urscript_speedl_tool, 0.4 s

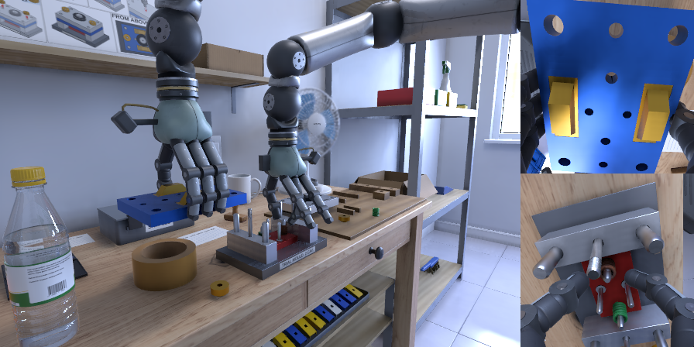R 47 185 613, 1 100 0, 58 -1 -81, 31, tips 0 -25 145, 23 103 129, 0 23 146, -23 102 129. L -119 105 448, 0 100 1, -71 0 71, 103, tips 0 62 145, 23 -59 147, 0 -59 147, -23 -59 147. Base. Camera 1017, 0 15 99, 100 2 0

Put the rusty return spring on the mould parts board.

speedl(in_tool([0.001, 0.001, 0.051, 0.00, 0.00, 0.00]), a=5) # right
rq_move(214) # right
set_thumb([0.000, 0.016, 0.001]) # right
set_index([0.000, 0.000, 0.000]) # right
set_middle([0.000, -0.013, 0.000]) # right
set_ring([0.000, 0.000, 0.000]) # right
speedl(in_tool([0.001, 0.000, 0.000, 0.00, 0.00, 0.00]), a=5) # left
rq_move(75) # left
set_thumb([0.000, 0.000, 0.000]) # left
set_index([0.000, 0.000, 0.000]) # left
set_middle([0.000, 0.000, 0.000]) # left
set_ring([0.000, 0.000, 0.000]) # left
set_base([0.000, 0.000, 0.000])
